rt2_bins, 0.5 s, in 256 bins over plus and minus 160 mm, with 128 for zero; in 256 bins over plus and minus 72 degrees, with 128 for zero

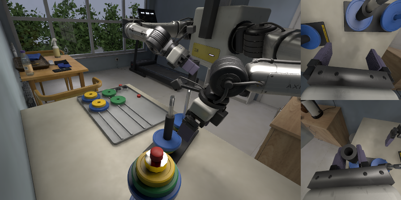R 281 193 320, -65 57 -50, 66 75 0, 31. L 383 379 207, 10 -24 -97, -91 -42 0, 94. Base. Camera 639 658 479, -33 -81 -48, -94 35 6

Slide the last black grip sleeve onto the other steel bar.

0 128 128 104 128 128 128 255 128 128 128 128 128 128 0 128 128 128
